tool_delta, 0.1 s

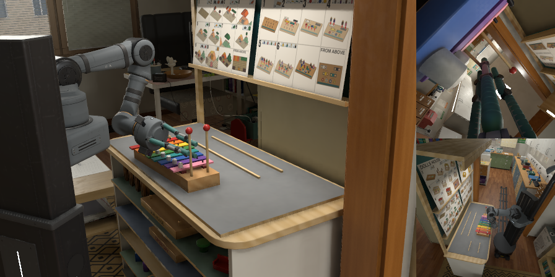R -73 453 1302, 75 15 -64, 65 0 76, 29. Base. Camera 586, -1 31 95, 100 4 0

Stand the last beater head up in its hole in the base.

R500500500 B500500500
